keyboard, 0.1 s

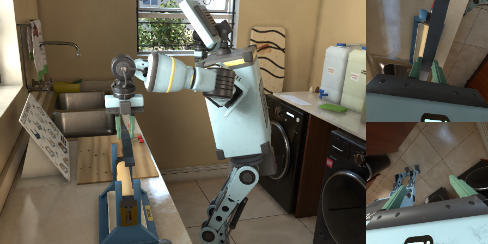R 105 373 2094, 0 100 0, 25 0 97, 110. L -168 385 1030, 1 100 0, 98 -1 22, 27. Base. Camera 666, 1 31 95, 100 -3 0

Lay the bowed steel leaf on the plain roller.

L> d1 f2 s21 x27
